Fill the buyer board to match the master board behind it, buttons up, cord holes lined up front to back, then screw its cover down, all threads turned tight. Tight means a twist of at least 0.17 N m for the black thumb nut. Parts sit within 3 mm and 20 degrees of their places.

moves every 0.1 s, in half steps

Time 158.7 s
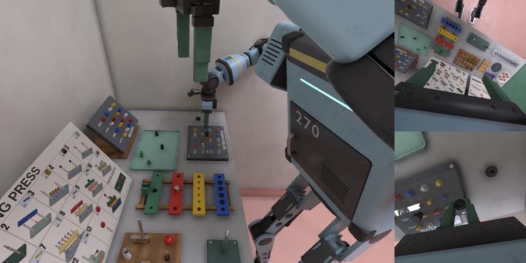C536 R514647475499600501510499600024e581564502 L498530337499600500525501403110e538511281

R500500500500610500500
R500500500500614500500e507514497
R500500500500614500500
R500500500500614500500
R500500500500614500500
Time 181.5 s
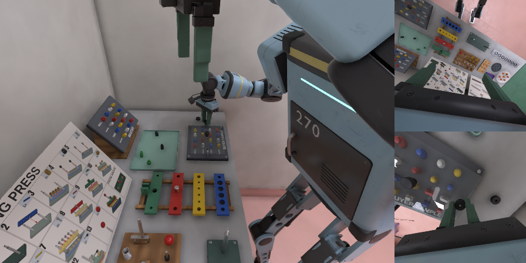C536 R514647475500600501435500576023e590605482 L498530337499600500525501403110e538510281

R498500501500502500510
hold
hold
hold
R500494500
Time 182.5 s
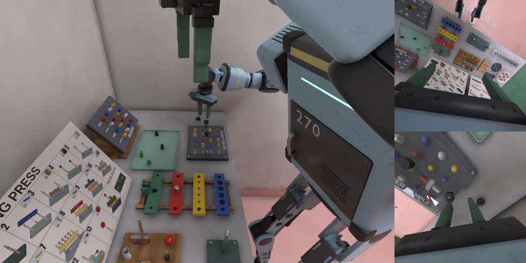C536 R511642483500600501412499548036e588597488 L498530337499600500525501403110e538510281

R468508580500410500500
R469522573500410500500
R475536560500416500500
R486528536503448501500
R496510512501482502500
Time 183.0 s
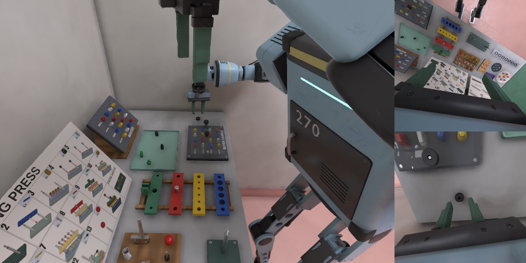C536 R504648499499600501401500484036e581588494 L498530337499600500525501403110e538510281

hold
hold
hold
hold
R502530499
R504556498
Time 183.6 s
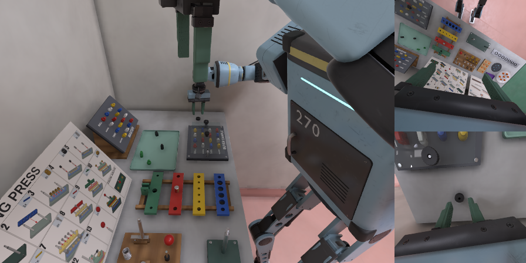C536 R504650498499600500401499484036e582588494 L498530337499600500525501403110e538510281

R502546499e497506497
R500522500502500499464
R500508500
hold
hold
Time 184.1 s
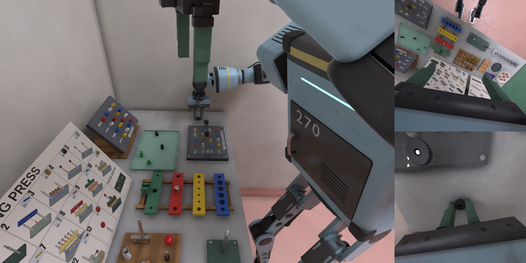C536 R505657498500600501401500484024e581589493 L498530337499600500525501403110e538510281

R500492500
R500452500
R500416496500494500500
R504430483500462500500
R504460468499430498500
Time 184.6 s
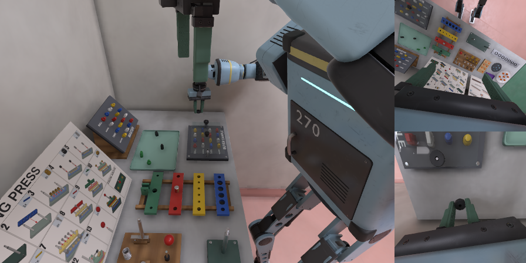C536 R505645497499600501402499479023e583586495 L498530337499600500525501403110e538510281

R504478457499416498500
R505484453499412498500
R506492452499412498500
R506496452500414500500e496474510
R505500453500414500500
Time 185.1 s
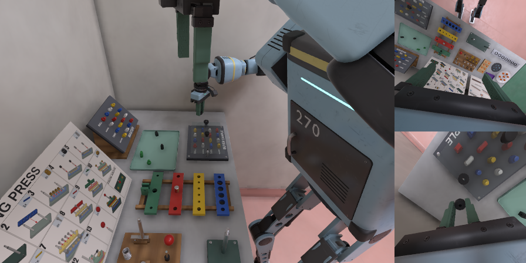C536 R506640485500600501448500415023e582579498 L498530337499600500525501403110e538510281

R505500453499414498500
R504500451499414498500
R506500452500414500500
R506500452500414500500
R506500452499414498500
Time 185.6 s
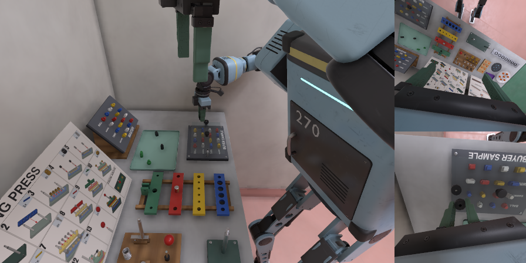C536 R508640471499600501535501406023e579574500 L498530337499600500525501403110e538510281

R506500452499414498500e475472508
R505500453497414499500e473472507
R506500452497412499500e467472505
R506500452500414500500
R505500453500414500500
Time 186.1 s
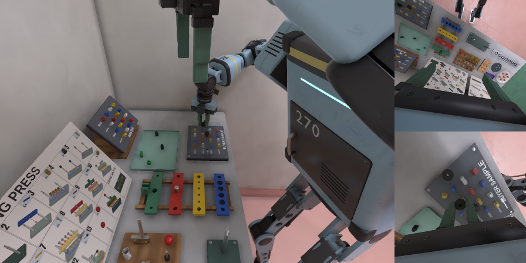C536 R510641459500600501590500456023e570566501 L498530337499600500525500403110e538510281

R505500453500414500500
R506500452499414498500
R506500452497414499500
R505500453498414501500
R505500453500414500500
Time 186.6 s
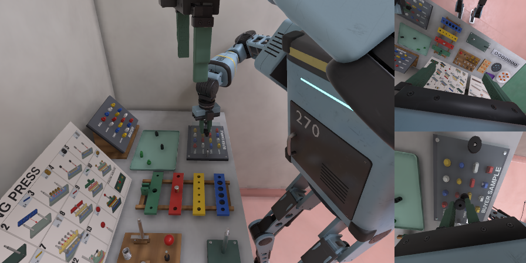C536 R511641444499600501590500544023e557558500 L498530337499600500525500403110e538510281

R506500452499414498500
R505500453499414498500
R505498453498414501500e437464474
R505500455498414501500e440470470
R507504454499414498500e433472462
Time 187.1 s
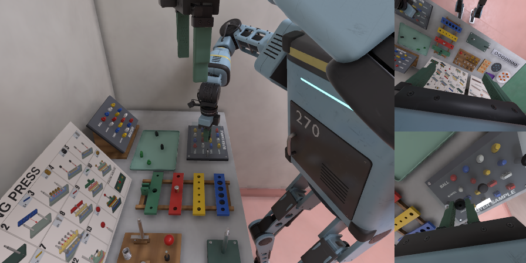C536 R513641431499600501528500596023e538546492 L498530337499600500525501403110e538510281

R505506453499414498500e429474453
R502508458499414498500e439480456
R504508466498420501500e451482459
R503506481498452501500
R500500496500484500500
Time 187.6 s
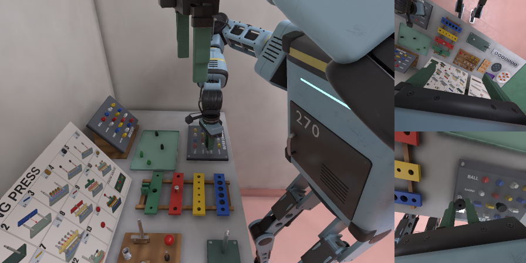C536 R514643421500600500458499591023e523541481 L498530337499600500525501403110e538510281

hold
hold
R497502499498492501500
R497504497498482501500
R496504495500480500500
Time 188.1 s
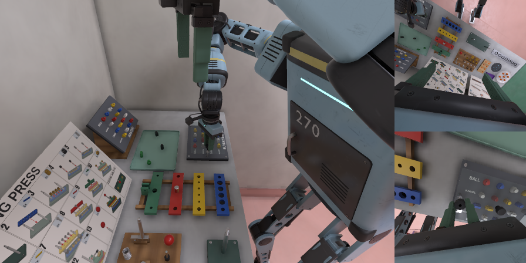C536 R514643421499600500451500587023e522540481 L498530337499600500525501403110e538510281

R496504495500478500500
R500508500500474500500
R501510502500472500500
R501514502500470500500
R500516500500472500500e490504491
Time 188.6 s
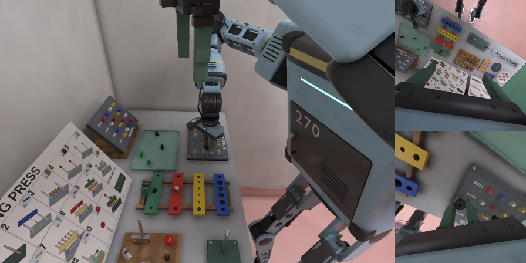C536 R514645420499600500433499575023e519539477 L498530337499600500525501403110e538510281

R499510498500482500500
R500506500
hold
hold
R500504500500548500500
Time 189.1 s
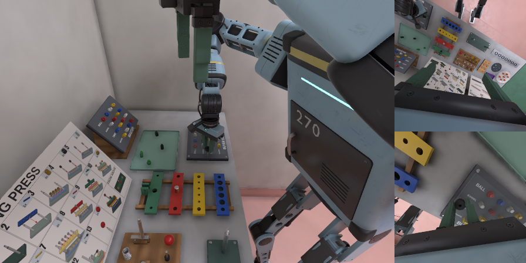C536 R514646420499600500425499566023e519539477 L498530337499600500525501403110e538510281

R500502500500598500500
R500502500500616500500e521532524
R498502501500616500500
R498502501500616500500
R498502501501616502500e514522514
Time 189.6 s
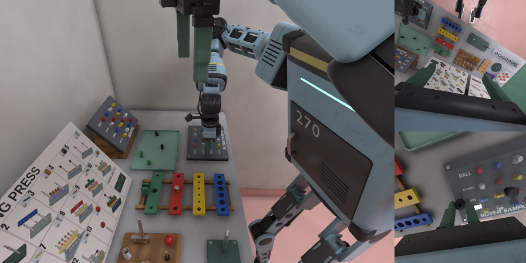C536 R514646420500600500505500600023e523546482 L498530337499600500525501403110e538510281

R498502501501618502500
R499502503500616500500
R499502503500616500500e513518510
R499502503502616499500
R501502502502612499500e501504502
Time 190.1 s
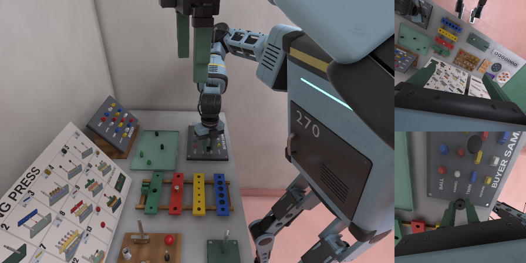C536 R513646420499600500595501531023e526550485 L498530337499600500525501403110e538510281

R501502502500608500500
R501502502502604499500
R502502504502604499500e497496497
R503502503500606500500
R503502503502606499500
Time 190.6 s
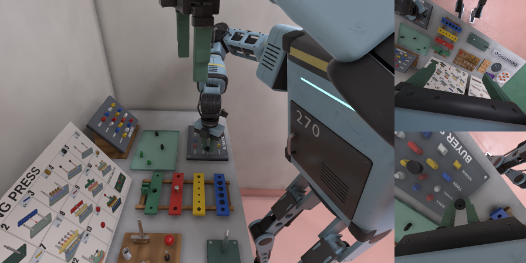C536 R513646420499600500577501437023e526550485 L498530337499600500525501403110e538510281

R503502501502608499500e498502501
R503502501500612500500
R503502501500612500500e497496497
R504502500501608497500
R504502500499604498500
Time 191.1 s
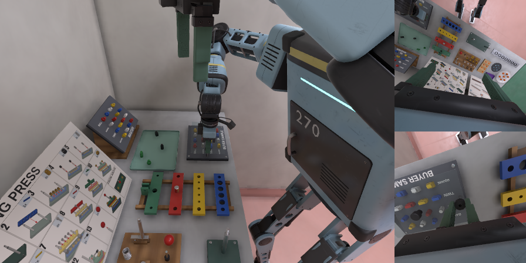C536 R513646420499600500485500401023e526550485 L498530337499600500525501403110e538510281

R504502500500604500500e497498497
R504502498502606499500
R504502498499610498500
R502502499499604498500
R502502499499566498500
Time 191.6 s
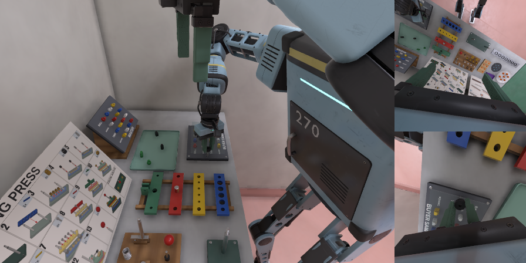C536 R513646421499600500409499459023e526551485 L498530337499600500525501403110e538510281

R502502499500524500500
hold
hold
R501502497499498498510
R501502497499498498508
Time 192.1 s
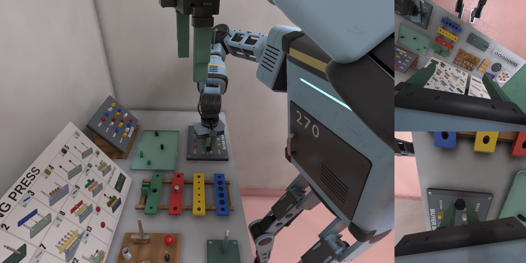C536 R513646420499600500405499469026e526551485 L498530337499600500525501403110e538511281

hold
hold
R500500500500492500500
R501500502500452500500e487478488
R501500502500408500500
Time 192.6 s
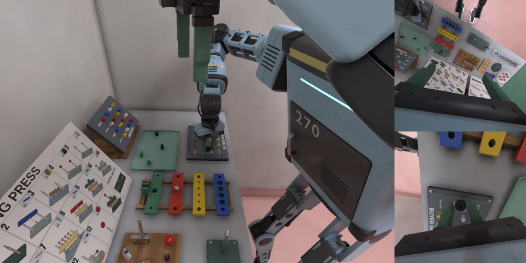C536 R514647420500600500411500454031e525550484 L498530337499600500525501403110e538510281

R500498500500390500500
R500500500500386500500
R500500500500386500500
R501500502500386500500
R501500502500386500500
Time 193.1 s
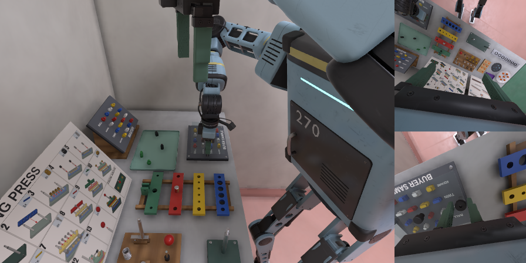C536 R514647420499600500498500400031e521543479 L498530337499600500525501403110e538510281

R498500501499386498500
R498500501499386498500
R500500500500386500500
R500500500500386500500e477468464
R500500500500386500500
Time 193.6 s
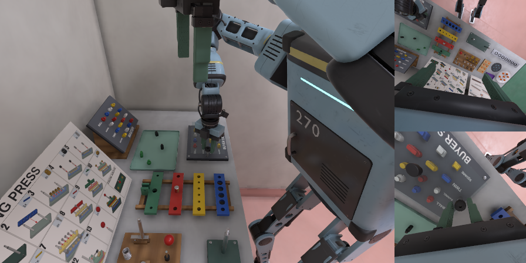C536 R514647420499600500588500452031e515533471 L498530337499600500525501403110e538510281

R498500501500386500500
R501500502500386500500
R498498501500386500500
R500498500500386500500
R500500500500392500500e485480457
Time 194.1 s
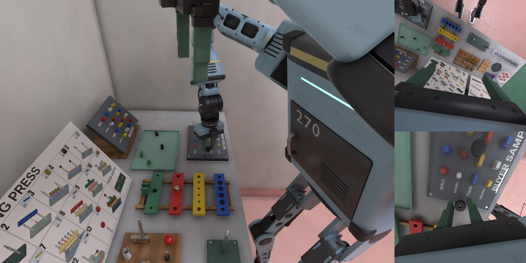C536 R513647420499600500588501547031e508522454 L498530337499600500525500403110e538510281

R500500500502396499500e495494489
R500500500500396500500e498498496
R500498500500396500500e501496502
R502502499500396500500e498502496
R500500500499396498500e500500500
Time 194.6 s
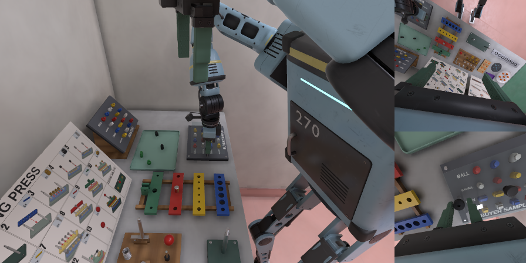C536 R514647420499600500498500600031e507522452 L498530337499600500525500403110e538510281

R498500501499396498500e502498504
R500502500500396500500e500504504
R500498500500410500500e501500502
R502500499500450500500
R500500500500484500500
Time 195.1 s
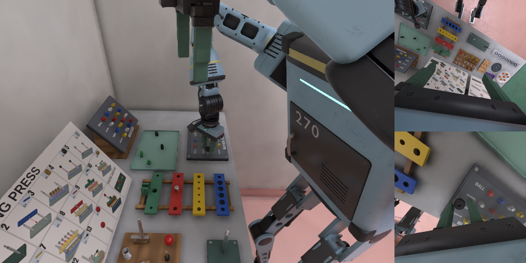C536 R514647420499600500426499567031e507522452 L498530337499600500525501403110e538511281

hold
hold
R500500500500500500469
hold
hold
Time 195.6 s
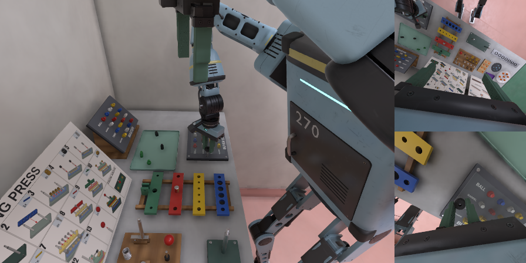C536 R514647420500600500425500566024e507522452 L498530337499600500525501403110e538511281

hold
R498500501500516500500
R498500501500558500500
R498500501501596502500e527538571
R498500501501612502500
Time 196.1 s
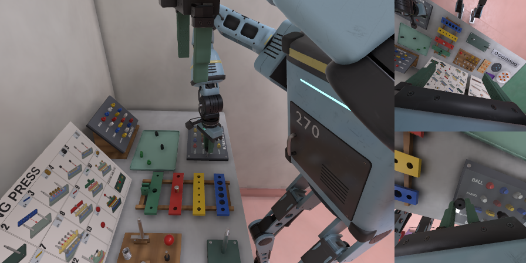C536 R514647420500600500447500585023e509526460 L498530337499600500525501403110e538511281

R496500502501616502500
R496500502501616502500
R496500502503616501500
R497500503503616501500
R497502503501616502500
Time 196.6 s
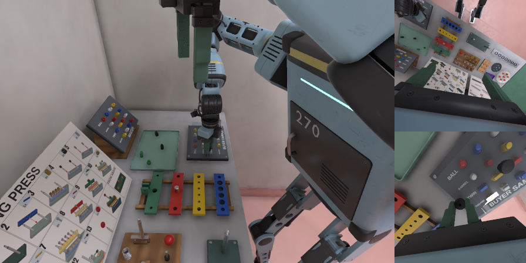C536 R514647420500600500551501586023e517537474 L498530337499600500525501403110e538510281

R497500503502616499500e526538533
R498500505502616499500
R500502504503616501500
R500502504502616499500
R500502506502616499500
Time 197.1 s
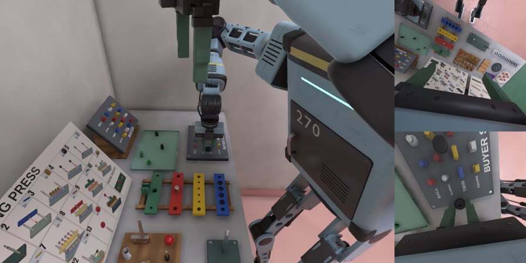C536 R513647420499600499599500484023e522545481 L498530336499600500525501403110e538510281

R502502506502616499500e518526517
R502502506502616499500
R504502505502616499500
R503502503502616499500
R505502502502614499500
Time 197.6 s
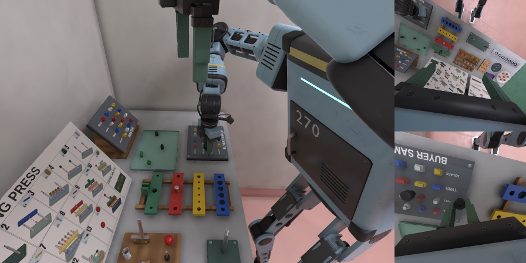C536 R513647420499600500531500405023e525550484 L498530337499600500525501403110e538510281

R505502502501610497500
R505502502501606497500
R506502500501606497500e494496496
R506502500500604500500
R506502498500608500500
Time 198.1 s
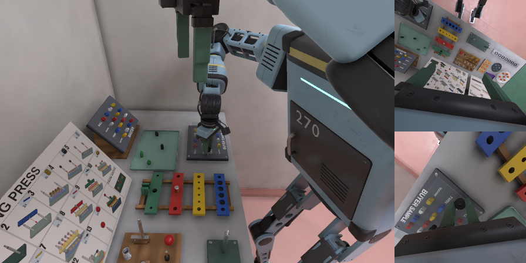C536 R513647421498600500435499424023e526551485 L498530337499600500525501403110e538511281

R506502498499610498500
R503500497499576498500
R503500497499530498500
hold
hold
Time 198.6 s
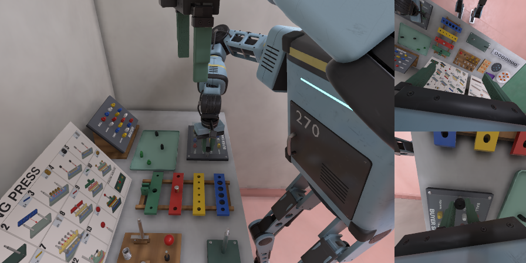C536 R513647421499600500405499469023e527552485 L498530337499600500525501403110e538510281

R503500497499500498510
R503500497499500498508
hold
hold
R499502498500482500500e491490495
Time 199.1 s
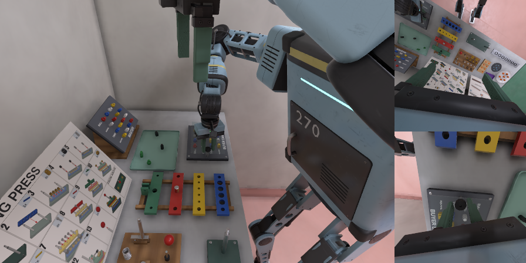C536 R514647420500600500405500469031e527552485 L498530337499600500525501403110e538510281

R500502500500438500500e479468485
R500500500500400500500
R500498500500388500500
R501500502500386500500
R501500502500386500500
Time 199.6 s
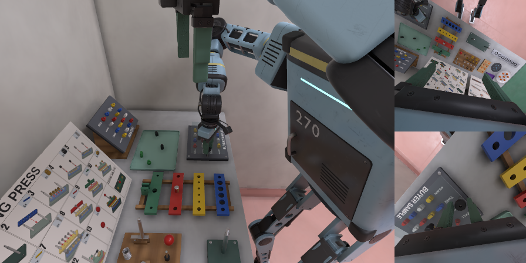C536 R514647420499600500462500408031e522545481 L498530337499600500525501403110e538510281

R500500500500386500500e484476483
R500500500499386498500
R500500500501386497500
R498500501500386500500
R500500500500386500500
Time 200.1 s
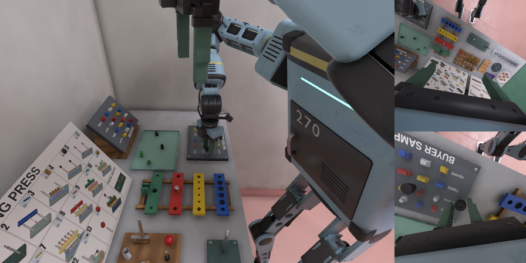C536 R513647420499600500564500423031e516536474 L498530337499600500525501403110e538510281

R501500502500386500500
R501498502500386500500
R500498500500386500500
R500500500500388500500
R498500501500392500500
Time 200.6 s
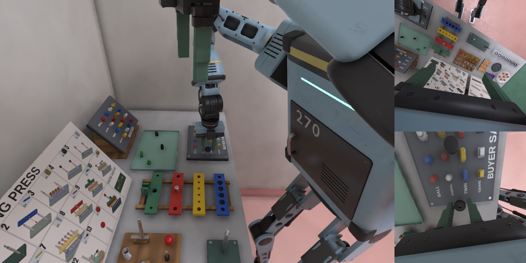C536 R514647420499600500598501521031e509525459 L498530337499600500525500403110e538510281

R498500501500396500500e482472449
R500500500502396499500e489486474
R501500502502396499500e498496496
R500500500500396500500e501502502
R499498498499396498500e502498504
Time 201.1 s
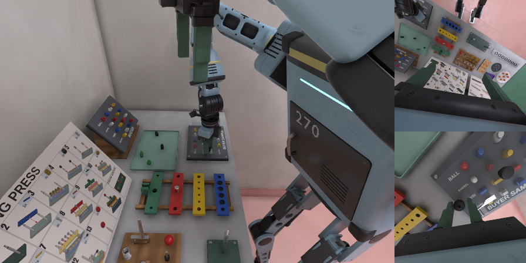C536 R513647421499600500544500590031e507522452 L498530337499600500525501403110e538510281

R500502500499396498500e499502498
R500500500500396500500e500500500
R500500500500396500500e499498498
R500500500499398498500e500500500
R500500500500412500500e502504504
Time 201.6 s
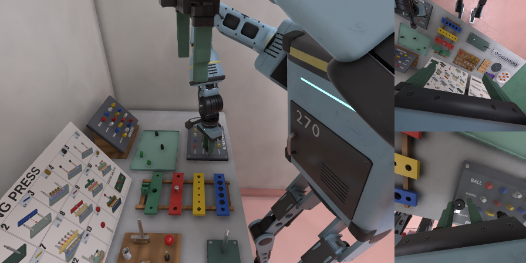C536 R513647420500600500441499581031e507522452 L498530337499600500525501403110e538510281

R500500500500452500500
hold
hold
hold
R500500500500500500469
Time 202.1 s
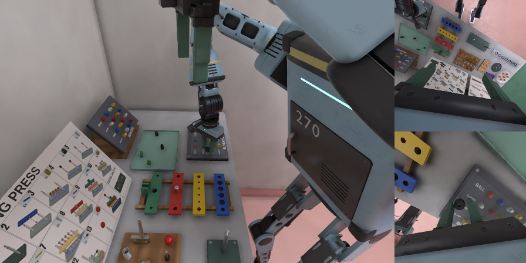C536 R513647420499600501425499566031e507522451 L498530337499600500525501403110e538510281

hold
hold
R499500503
R499500503500520500500
R499500503500564500500e520528555
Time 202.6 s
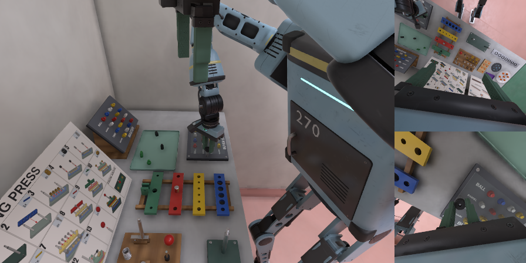C536 R514647420500600500429500570023e507522452 L498530337499600500525501403110e538510281

R498502501501600502500
R498502501501612502500
R498502501501614502500
R499502503501616502500
R499502503501616502500
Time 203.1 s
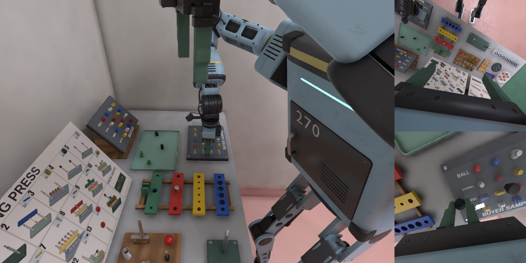C536 R514647420499600499523501597023e515534471 L498530337499600500525501403110e538510281

R499502503502616499500
R499502503502616499500
R499502503502616499500
R500502504502616499500e521532524
R500502504502616499500
